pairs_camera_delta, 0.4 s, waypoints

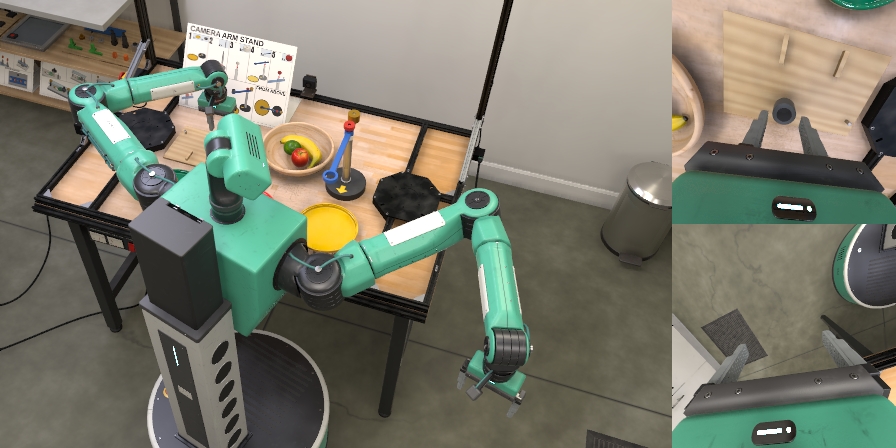R 330 381 1542, -4 66 75, -84 -43 34, 110. L -373 -309 2257, -3 66 75, -96 -22 16, 46. Base. Camera 1584, 4 -66 -75

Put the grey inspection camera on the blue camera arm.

R: position x=+0 y=+0 z=+0 | L: position x=-2 y=+25 z=+28 rotation rx=+0.4 ry=-0.5 rz=-0.2
